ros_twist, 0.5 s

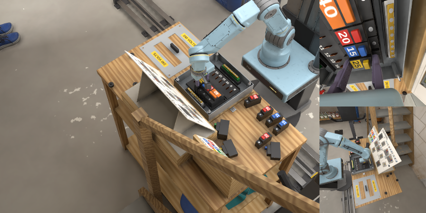R 544 -28 84, 1 2 -100, 100 0 1, 43. Base. Camera 1255 812 1613, -27 -47 -84, -81 59 -6

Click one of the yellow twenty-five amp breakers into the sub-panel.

twist: {linear: {x: -0.001, y: 0.002, z: -0.020}, angular: {x: 0.00, y: 0.00, z: 0.00}}
gripper: {position: 0.033}
cmd_vel: {linear: {x: 0.000, y: 0.000}, angular: {z: 0.000}}
